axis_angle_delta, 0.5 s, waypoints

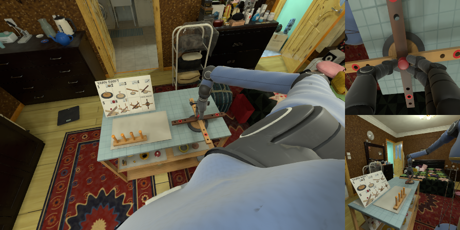R 518 -570 106, -3 0 -100, 82 -57 -2, 19, tips 0 -22 177, 15 19 178, -15 20 178. Base. Head -34 52. Camera 115 -52 940, 50 -34 -80, -56 -83 0

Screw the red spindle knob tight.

position: 0.1 0.0 0.0; rotation: 0.01 0.01 -1.00 6.0; gripper: 0.4; thumb: 0.0 1.1 -0.4; index: 0.0 -0.7 -0.3; middle: 0.0 -0.7 -0.3
base: 0.0 0.0 0.0
